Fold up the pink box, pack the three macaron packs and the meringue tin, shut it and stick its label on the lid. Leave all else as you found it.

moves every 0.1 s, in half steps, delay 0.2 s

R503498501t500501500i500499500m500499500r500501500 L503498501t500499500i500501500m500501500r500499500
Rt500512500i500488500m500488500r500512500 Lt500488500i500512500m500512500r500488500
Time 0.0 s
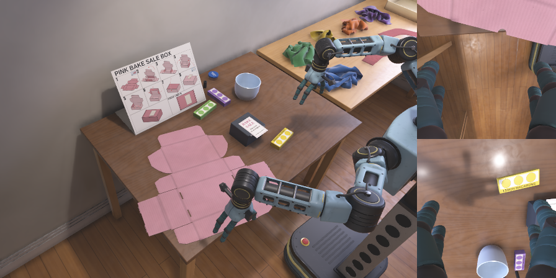C547 R625716523500600500420500440112t519434631i519566631m481566631r481434631e702658523 L539738378500600500580500560112t519566631i519434631m481434631r481566631e614678358

R502500499 L502498499
Rt500511500i500489500m500489500r500511500 Lt500489500i500511500m500511500r500489500
Rt500510499i500490499m500490499r500510499 Lt500489500i500511500m500511500r500489500
Rt500511500i500490500m500490500r500510500 Lt500489500i500511500m500511500r500489500
Rt500511500i500489500m500489500r500511500 Lt500489500i500511500m500511500r500489500
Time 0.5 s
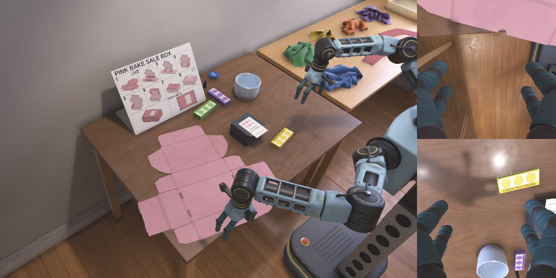C547 R625716523500600500420500440091t519447631i519554632m481554632r481446632e702658523 L539738378500600500580500560091t519553631i519446631m481446631r481554631e614678358

Rt500512500i500489500m500489500r500511500 Lt500489500i500511500m500511500r500489500
Rt500512500i500489500m500489500r500511500 Lt500489500i500511500m500511500r500489500
Rt500512500i500489500m500489500r500511500 Lt500489500i500511500m500511500r500489500
Rt500512500i500489500m500489500r500511500 Lt500488500i500511500m500511500r500489500
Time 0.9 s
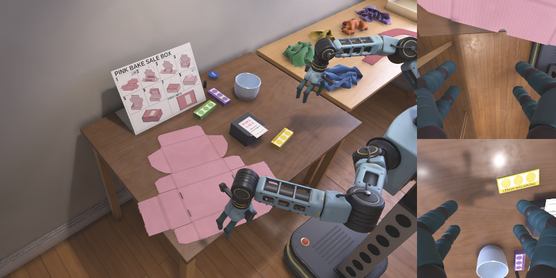C547 R625716523500600500420500440065t519461631i519542631m481542631r481458631e702658523 L539738378500600500580500560065t519540631i519458631m481458631r481542631e614678358

Rt500512500i500488500m500488500r500512500 Lt500488500i500512500m500512500r500488500
Rt500512500i500488500m500488500r500512500 Lt500487500i500512500m500512500r500488500
Rt500506500i500487500m500487500r500513500 Lt500494500i500513500m500513500r500487500
Rt500505500i500494500m500494500r500506500 Lt500495499i500506499m500506499r500494499
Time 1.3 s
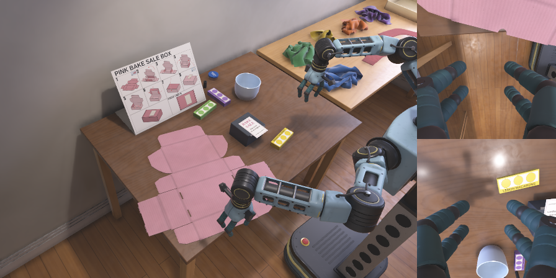C547 R625716523500600500420500440038t519475631i519529632m481529632r481471632e702658523 L539738378500600500580500560039t519525632i519471632m481471632r481529632e614678358

Ri500494500m500494500r500506500 Li500506499m500506499r500494499
Rt500507498i500492497m500492497r500508497 Lt500493498i500507497m500507497r500493497
Rt500501500i500497500m500497500r500503500 Lt500499500i500502500m500502500r500498500
Rt500499500i500499500m500499500r500501500 Lt500494498i500509497m500509497r500491497
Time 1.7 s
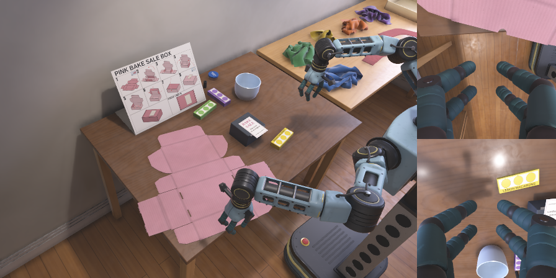C547 R625716523500600500420500440022t519482631i519520632m481520632r481480632e702658523 L539738378500600500580500560023t519519631i519480631m481480631r481520631e614678358

Lt500501501i500499501m500499501r500501501
Lt500502501
hold
hold
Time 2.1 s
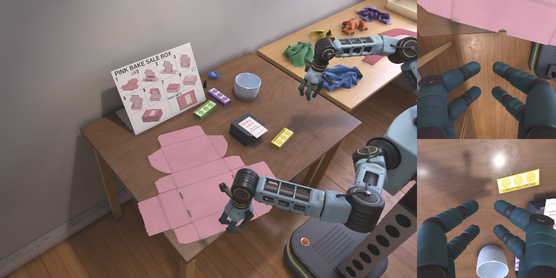C547 R625716523500600500420500440019t519482631i519517631m481517631r481483631e702658523 L539738378500600500580500560014t519515630i519485630m481485630r481515630e614678358

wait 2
R506498498 L504498500
L506496498
hold
R504498500
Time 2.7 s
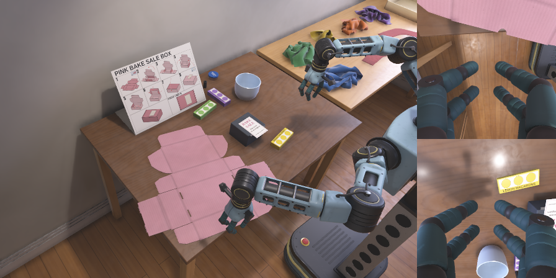C547 R625716523500600500420500440019t519482631i519517631m481517631r481483631e702658523 L539737377500600500580500560019t519518631i519482631m481482631r481518631e614678358

L503498501
hold
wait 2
B500503500
B499507499
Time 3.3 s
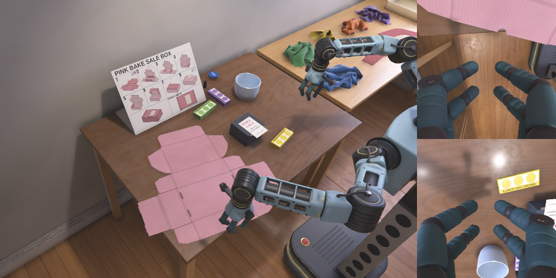C547 R626716523500600500420500440019t519482631i519517631m481517631r481483631e702657523 L540737377500600500580500560019t519518631i519482631m481482631r481518631e614678358

B498512497
B497517496
B496522496
B496526496
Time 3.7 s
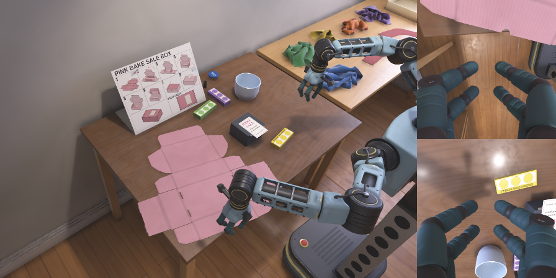C547 R623716520500600500420500440019t519482631i519517631m481517631r481483631e699657520 L536737375500600500580500560019t519518631i519482631m481482631r481518631e610678356

B495531495
B494535494
B494539493
B494542492
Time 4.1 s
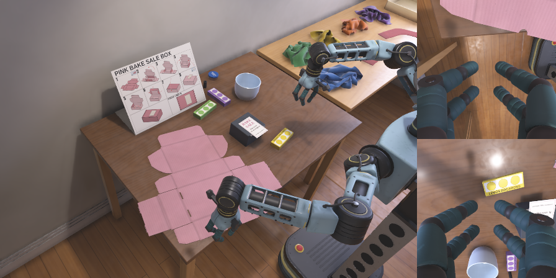C547 R615716512500600500419500442019t519482631i519517631m481517631r481483631e691657510 L526737368500600500581500558019t519518631i519482631m481482631r481518631e599678347

B493545491
B492549491
B492552491
B492554490
